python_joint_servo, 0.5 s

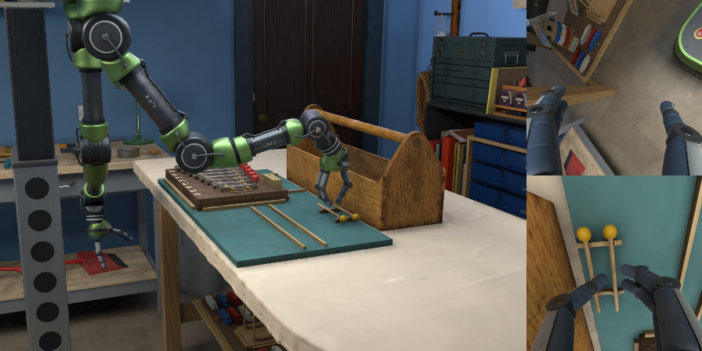R joints 12 28 79 9 -69 167, 690 -334 1027, 0 0 -100, -100 -1 0, 17, tips 0 -18 145, 12 17 147, -12 17 147. L joints 88 -5 59 -3 -71 -63, 161 451 665, 54 2 -84, -74 -47 -49, 126, tips 0 75 145, 12 -74 147, -12 -74 147. Torso joints 753. Base. Camera -150 -1919 1528, 35 91 -23, 93 -36 0
right.servo_j([0.210, 0.497, 1.383, 0.154, -1.201, 2.914])
right.gripper.move(0.017)
right.move_thumb(0.000, -0.018, 0.145)
right.move_index(0.012, 0.017, 0.147)
right.move_middle(-0.012, 0.017, 0.147)
left.servo_j([1.528, -0.092, 1.035, -0.050, -1.233, -1.096])
left.gripper.move(0.126)
left.move_thumb(0.000, 0.075, 0.145)
left.move_index(0.012, -0.074, 0.147)
left.move_middle(-0.012, -0.074, 0.147)
torso.move(0.753)
base.move(0.000, 0.000, 0.000)

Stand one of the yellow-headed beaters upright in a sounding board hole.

right.servo_j([0.212, 0.497, 1.364, 0.148, -1.174, 2.920])
right.gripper.move(0.018)
